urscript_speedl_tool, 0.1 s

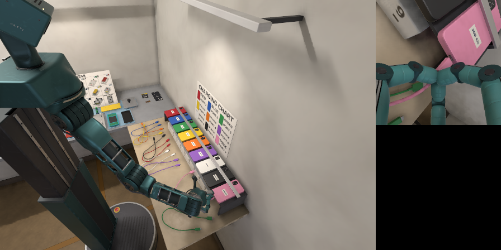R 137 901 445, 62 72 32, 70 -33 -63, 0, tips 0 -10 137, 5 3 135, -9 5 137. Base. Camera 1016, 2 67 75, 100 -3 0

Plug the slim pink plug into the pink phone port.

speedl(in_tool([0.018, 0.013, 0.019, 0.00, 0.00, 0.00]), a=5)
rq_move(255)
set_thumb([0.000, 0.011, -0.014])
set_index([-0.025, -0.015, -0.024])
set_middle([0.025, -0.015, -0.024])
set_base([-0.002, 0.000, -0.01])
